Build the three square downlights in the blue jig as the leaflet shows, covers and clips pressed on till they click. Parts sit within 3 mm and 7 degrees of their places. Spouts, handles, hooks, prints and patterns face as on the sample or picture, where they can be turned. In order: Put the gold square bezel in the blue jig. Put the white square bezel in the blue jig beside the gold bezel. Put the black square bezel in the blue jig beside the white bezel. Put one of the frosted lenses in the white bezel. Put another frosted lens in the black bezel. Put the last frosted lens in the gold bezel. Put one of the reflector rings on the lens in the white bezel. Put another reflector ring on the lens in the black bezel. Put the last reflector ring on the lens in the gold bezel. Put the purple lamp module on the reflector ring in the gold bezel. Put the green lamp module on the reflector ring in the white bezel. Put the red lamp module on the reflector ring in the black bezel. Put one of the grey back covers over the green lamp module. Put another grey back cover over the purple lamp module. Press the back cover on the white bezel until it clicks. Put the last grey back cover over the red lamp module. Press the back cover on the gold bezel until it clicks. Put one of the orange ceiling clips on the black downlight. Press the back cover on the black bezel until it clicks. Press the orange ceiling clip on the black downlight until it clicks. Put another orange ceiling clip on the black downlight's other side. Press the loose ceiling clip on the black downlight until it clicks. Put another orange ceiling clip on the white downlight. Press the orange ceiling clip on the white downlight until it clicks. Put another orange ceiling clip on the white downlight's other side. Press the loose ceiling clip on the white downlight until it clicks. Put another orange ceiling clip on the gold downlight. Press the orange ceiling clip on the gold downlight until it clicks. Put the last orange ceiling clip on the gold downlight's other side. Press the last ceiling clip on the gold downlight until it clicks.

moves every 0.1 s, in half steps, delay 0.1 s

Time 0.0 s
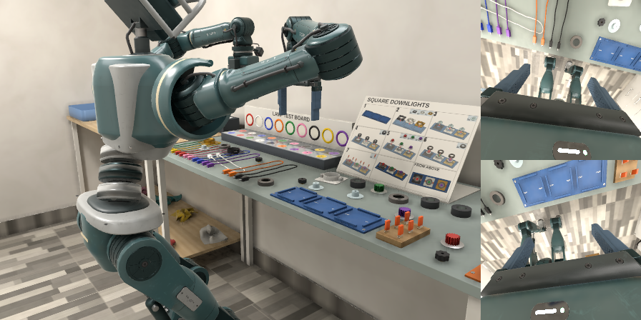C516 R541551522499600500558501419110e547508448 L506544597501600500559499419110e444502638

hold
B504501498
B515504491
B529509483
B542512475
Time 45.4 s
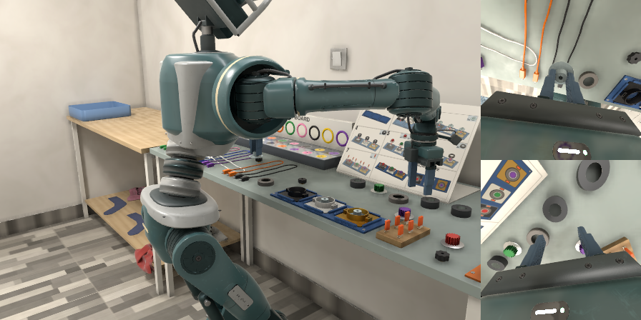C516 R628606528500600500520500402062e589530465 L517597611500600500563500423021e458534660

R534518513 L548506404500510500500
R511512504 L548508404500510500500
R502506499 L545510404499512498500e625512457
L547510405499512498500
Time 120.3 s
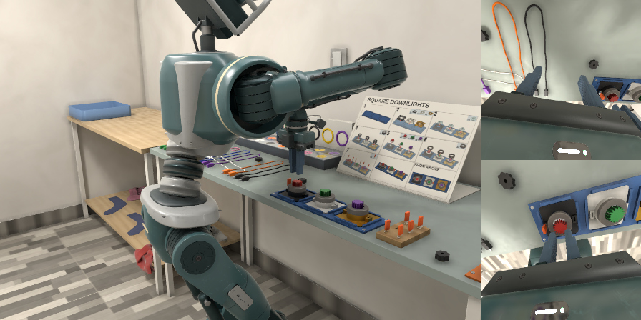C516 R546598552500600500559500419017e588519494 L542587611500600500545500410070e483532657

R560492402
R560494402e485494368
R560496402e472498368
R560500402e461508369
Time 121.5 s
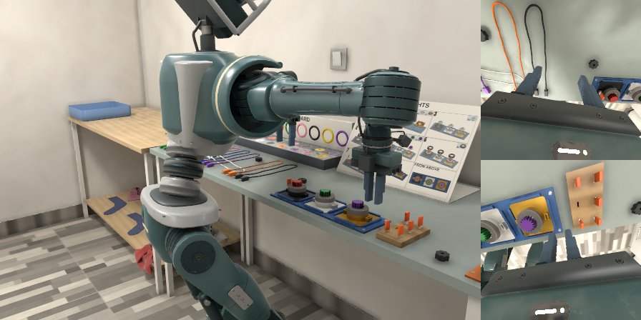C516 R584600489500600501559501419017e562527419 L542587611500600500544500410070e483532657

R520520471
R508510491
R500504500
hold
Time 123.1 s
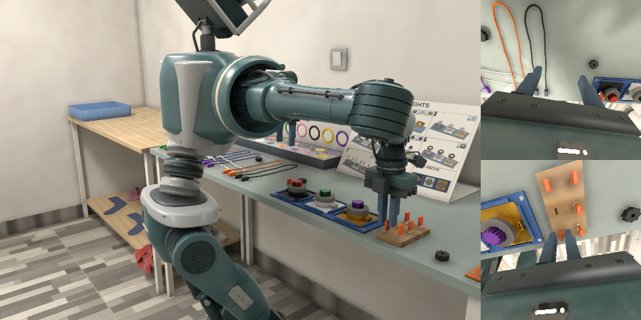C516 R588610482500600500558500419017e559530417 L542587611500600500544500410070e483532657

R500500500500502500483
hold
hold
hold
hold
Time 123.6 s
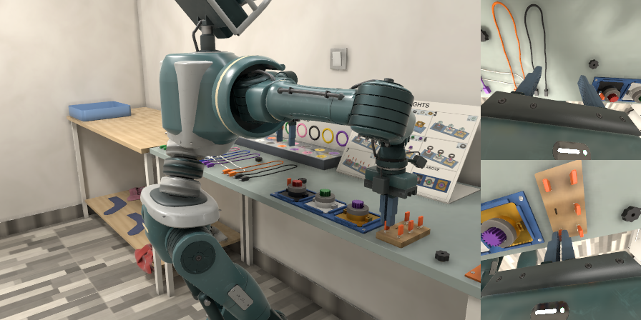C516 R588610482500600500557500418005e559530417 L542587611500600500544500410070e483532657

hold
R500492500
R500476500
R498458501
R497444503
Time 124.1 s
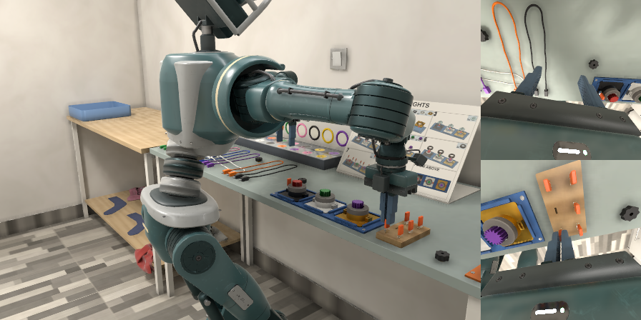C516 R588607482500600500557500418004e559530416 L542587611500600500544500410070e483532657

R488436520
R472436551
R457448577498498501500
R448466591
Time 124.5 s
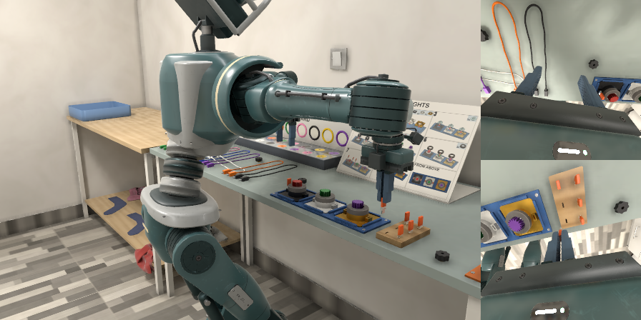C516 R585594487500600500557500418004e560528417 L542587611500600500545500410070e483532657

R445482597
R443490598e572462591
R443494598
R443498598503498500500
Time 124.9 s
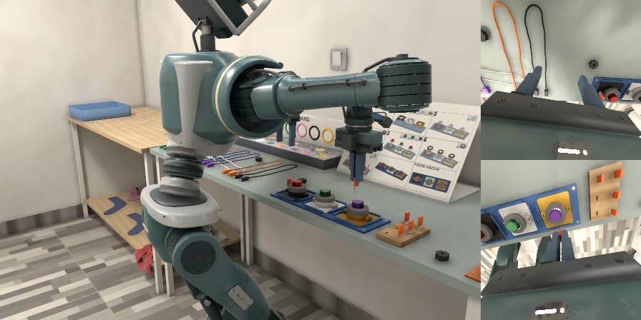C516 R574589507500600499558499419004e575521434 L542587611500600500545500410070e483532657

R443504601
R444508600
R444512600e532490634
R443516598e519494634
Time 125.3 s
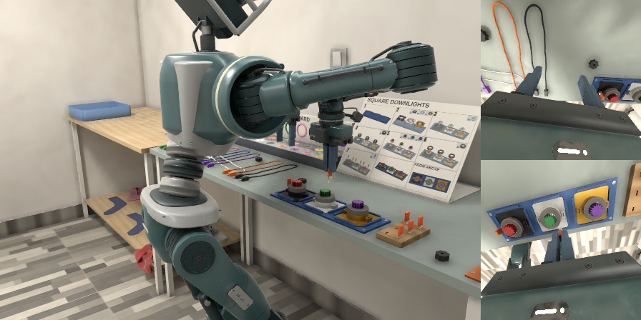C516 R561589528500600500559500419004e586517460 L542587611500600500544500410070e483532657

R451526586e510506616
R465538565
R480548539
R493556516
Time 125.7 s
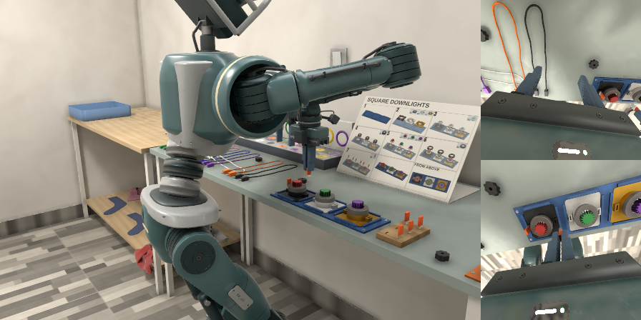C516 R551595546500600500559500419004e589518485 L542587611500600500545500410070e483532657

R500546503
R502522499
hold
hold
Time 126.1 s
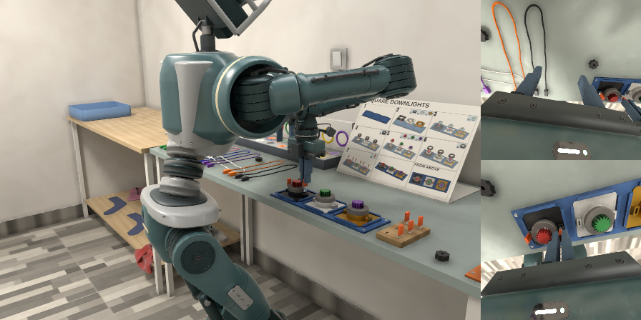C516 R550604548500600500559500419004e589523489 L542587611500600500544500410070e483532657

R502504499
R502510499
R500512500
R500514500
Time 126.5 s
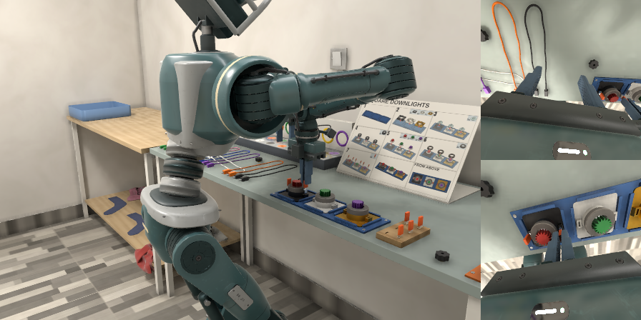C516 R550605548500600500559500419004e589524489 L542587611500600500544500410070e483532657

R500516500
R500516500
hold
hold
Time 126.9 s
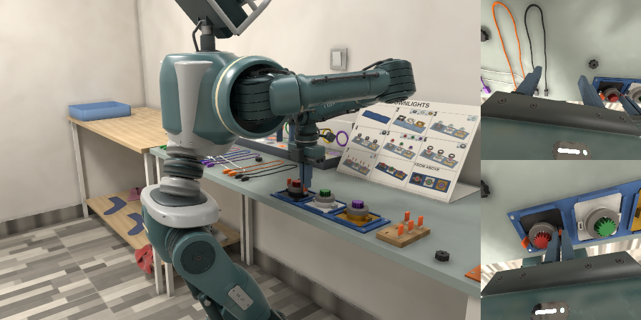C516 R550608548500600500559500419004e589526490 L542587611500600500545500410070e483532657

hold
R500504500500500500510
R500504500500500500508
hold
hold
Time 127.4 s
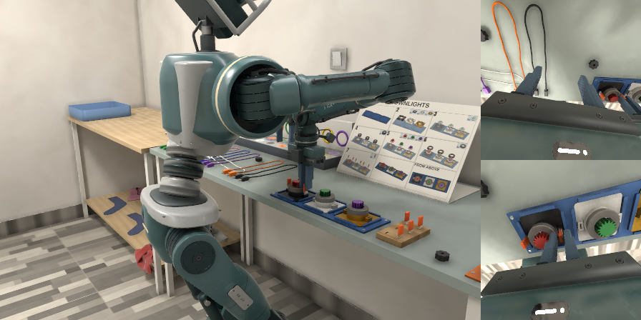C516 R550608548500600500559500419013e589526490 L542587611500600500545500410070e483532657

R500492500
R500476500
R503472495
R511486486
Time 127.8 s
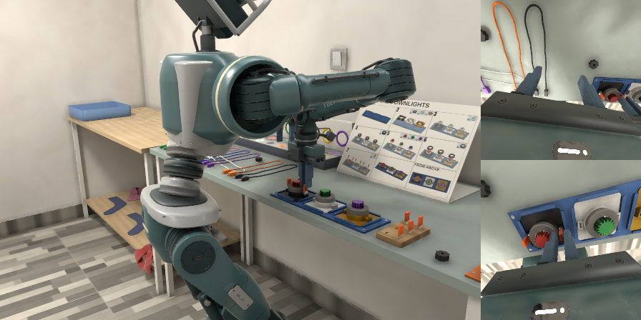C516 R550606548500600500559500419012e589525489 L542587611500600500544500410070e483532657

R510504484
R506516492
R502524499
R502532499
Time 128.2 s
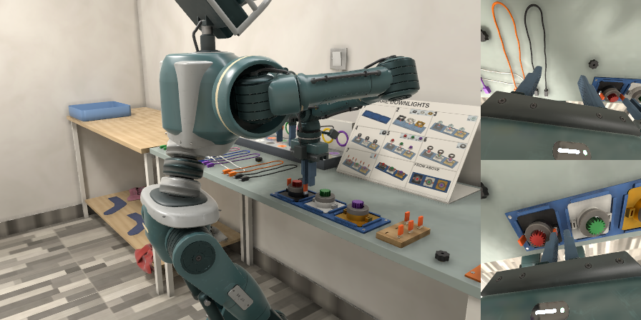C516 R552605545500600500559500419012e590524486 L542587611500600500544500410070e483532657

R503536497
hold
R503522497
R503500497
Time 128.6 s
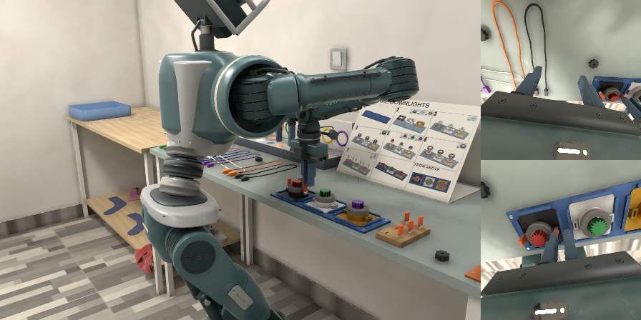C516 R551606546500600502559502419012e590525486 L541587610500600500544500410070e483532657

R508482491496502498504e499480493
R519466482499500498500e499470470
R533464465e497472446
R554472446
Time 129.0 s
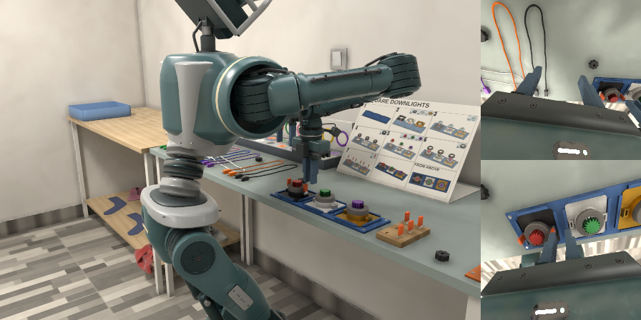C516 R553602544500600500559500419016e590521483 L542587611500600500544500410070e483532657

R568480434
R571486429
R570492427
R571494429
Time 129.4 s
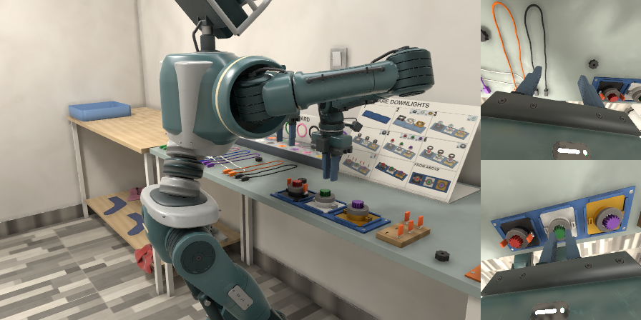C516 R567597531500600500559501419016e587519462 L542587611500600500544500410070e483532657

R573498428e467502418
R573502428
R573506428
R571508429
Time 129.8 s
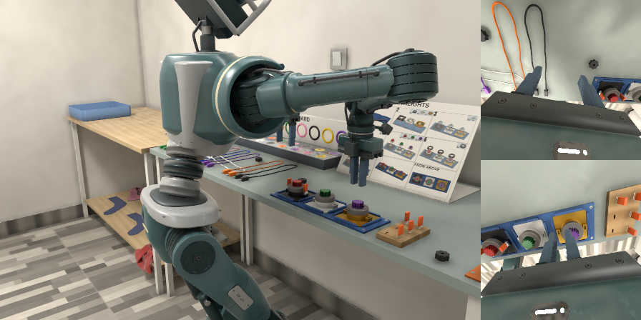C516 R582597515500600501559501419016e581520443 L542587611500600500544500410070e483532657

R571514429
R570518430
R562522439
R547524454499502498500
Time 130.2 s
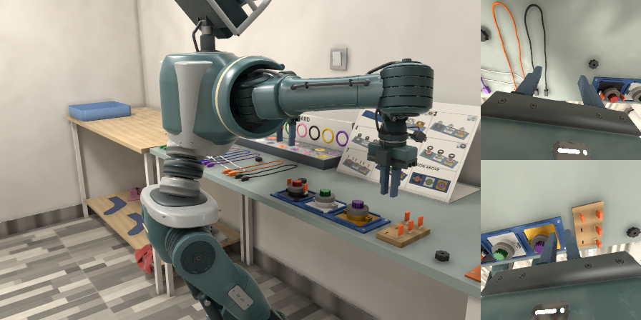C516 R598599500500600500559501419016e574524432 L542587611500600500545500410070e483532657

R528522472
R514514489
R504506499500500500500
hold
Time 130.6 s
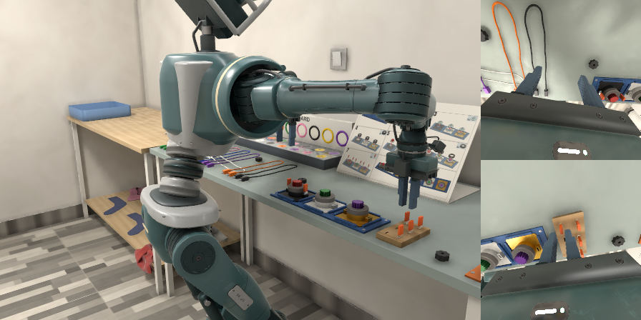C516 R605604493500600500558500419016e572526429 L542587611500600500545500410070e483532657

hold
hold
R497508500e501494502
R497516500
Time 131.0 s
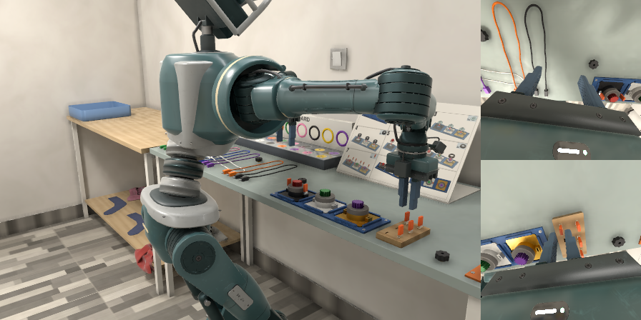C516 R605604493500600500558500419016e572527429 L542587611500600500544500410070e483532657

R500522500
R500524500
R500518500
R500510500
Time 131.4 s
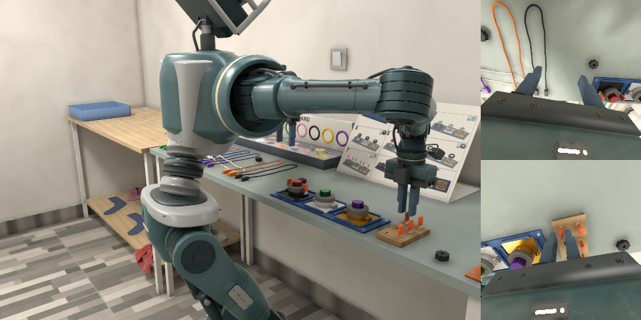C516 R604609493500600500558500419016e573527430 L542587611500600500544500410070e483532657

R500506500
hold
hold
R500500500500500500483
hold
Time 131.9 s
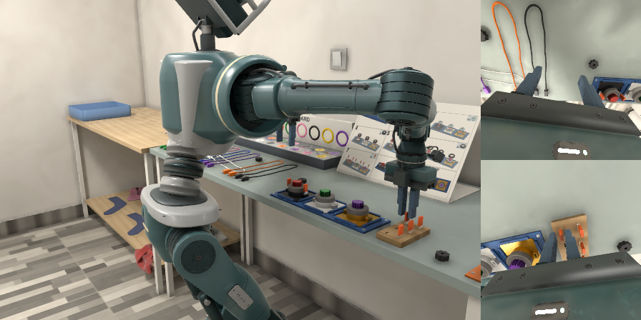C516 R604610493500600500558500419016e573527431 L542587611500600500544500410070e483531657

hold
hold
R500496500
R500484500
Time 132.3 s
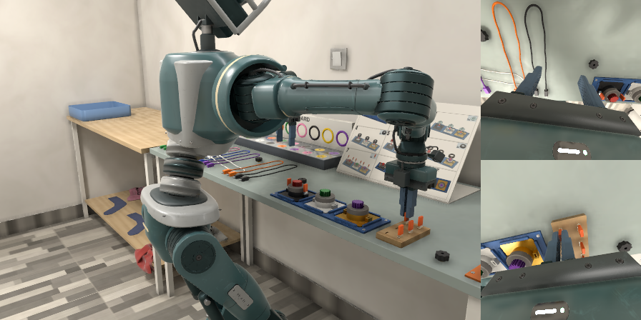C516 R604610493500600500558500419005e573527431 L542587611500600500544500410070e483531657

R500468500
R498454501
R494444505
R476440522
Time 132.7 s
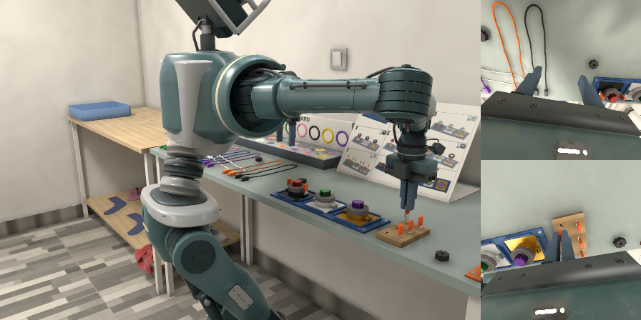C516 R604604493500600500558500419004e572526429 L542587611500600500544500410070e483531657

R456440541
R439454558500498500500e516474526
R431472567
R428486569
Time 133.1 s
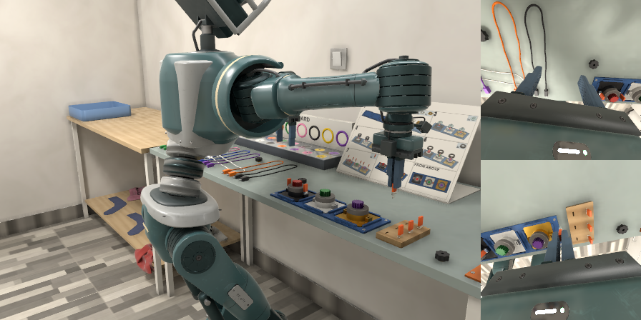C516 R596592501500600500559500419004e573522431 L542587611500600500545500410070e483532657

R426492571
R424498572
R426502573e536478579
R426506573
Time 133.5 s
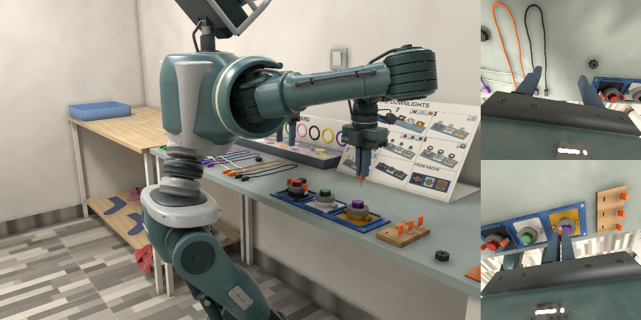C516 R580589516500600500559500419004e580518443 L542587611500600500544500410070e483532657

R426508571500498500500
R428514569
R431520567
R448532553
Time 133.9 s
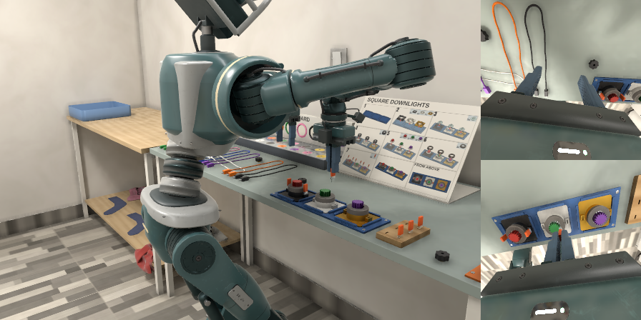C516 R564591532500600499559499420004e587515464 L542587611500600500544500410070e483532657

R470542532e509518555
R487550513e507522528
R497548503e504524517
R500532500
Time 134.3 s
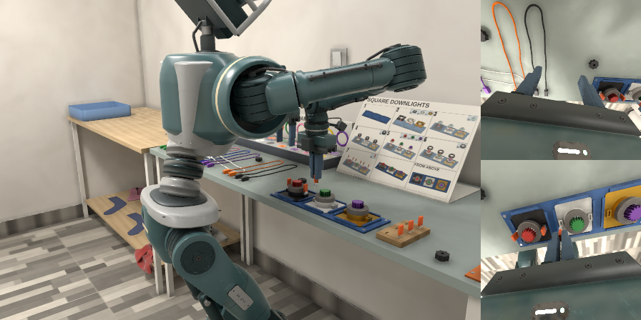C516 R556600539500600500560500420004e589519478 L542587611500600500544500410070e483532657

hold
R500502500
R500500500
hold
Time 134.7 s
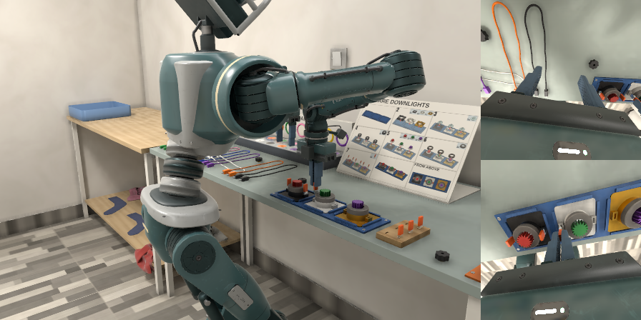C516 R556604539500600500559500420004e590521479 L542587611500600500544500410070e483532657

hold
R502504499
R500508497500502500500
R500512497
R500512500
